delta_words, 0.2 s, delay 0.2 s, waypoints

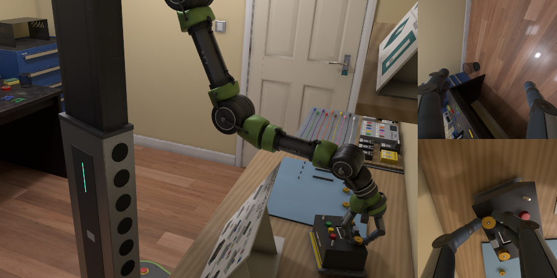R 436 670 855, 0 100 1, -93 0 36, 17, tips 0 -18 145, 12 16 146, -12 17 146. L -613 703 1833, 5 74 67, -12 67 -73, 126, tips 0 75 145, 12 -74 147, -12 -74 147. Base. Camera 1620, 1 41 91, 100 -3 0

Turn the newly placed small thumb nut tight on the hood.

R away 2 ccw 42 open 7t500497500i500504500m500503500 L right 0 tipaway 0 B500500500
